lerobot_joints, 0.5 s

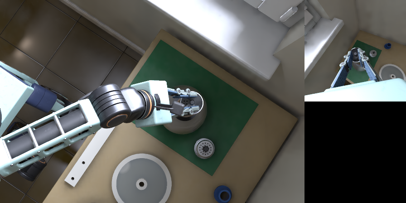R joints 24 30 83 93 134 -46 26, 526 377 359, 47 43 -77, 68 -74 0, 22. Torso joints 277. Base. Camera 485 252 1345, -4 7 -100, 82 57 1
{"j1.pos": 24.3, "j2.pos": 29.7, "j3.pos": 82.9, "j4.pos": 93.2, "j5.pos": 133.9, "j6.pos": -46.4, "j7.pos": 26.1, "grip.pos": 16, "t1.pos": 277.0, "forward.pos": 0.0, "left.pos": 0.0, "turn_left.pos": 0.0}

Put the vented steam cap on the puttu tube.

{"j1.pos": 21.9, "j2.pos": 33.5, "j3.pos": 81.4, "j4.pos": 82.3, "j5.pos": 134.3, "j6.pos": -54.1, "j7.pos": 20.1, "grip.pos": 22, "t1.pos": 276.9, "forward.pos": 0.0, "left.pos": 0.0, "turn_left.pos": 0.0}
